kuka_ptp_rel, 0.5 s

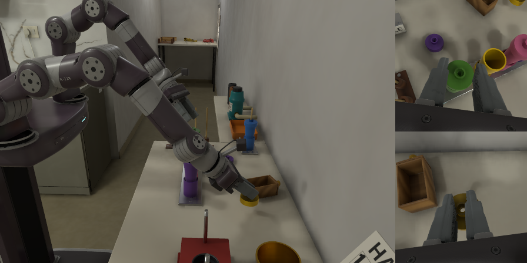R joints 10 62 3 74 110 18 54, 722 -243 74, 74 16 -65, 21 -98 0, 16. L joints -8 4 46 91 -74 -18 -125, 546 55 176, 61 -38 -70, -53 -85 0, 34. Torso joints 720. Base. Camera 581 -889 519, -1 92 -39, 100 2 2

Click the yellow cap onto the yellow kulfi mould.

R: PTP_REL {A1 -3.75, A2 -21.82, A3 5.26, A4 15.51, A5 -9.02, A6 2.94, A7 5.70}
R: GRIP(12.6)
L: PTP_REL {A1 10.10, A2 -16.56, A3 1.67, A4 18.87, A5 15.18, A6 -5.30, A7 -16.23}
